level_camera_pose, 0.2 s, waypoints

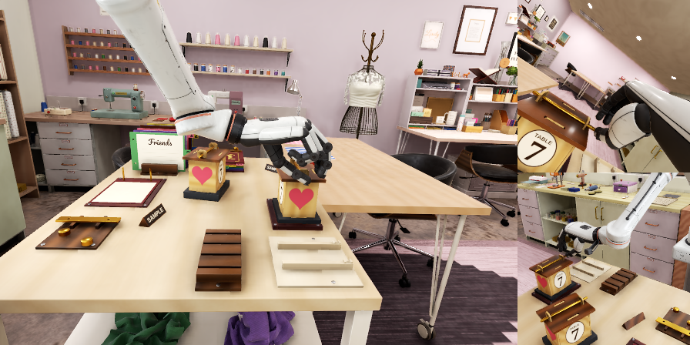R 134 200 637, 60 80 6, 79 -61 6, 15, tips 21 48 176, 33 84 179, 9 84 178, -14 57 94, -30 55 85. Base. Camera 1194, 2 31 95, 100 -5 0
R533550409560580506579439506015t500500500i500500500m500500500r500500500l500500500 B500500500

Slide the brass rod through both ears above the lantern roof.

R533550410560580506579439506015i500499500m500499500r500501500
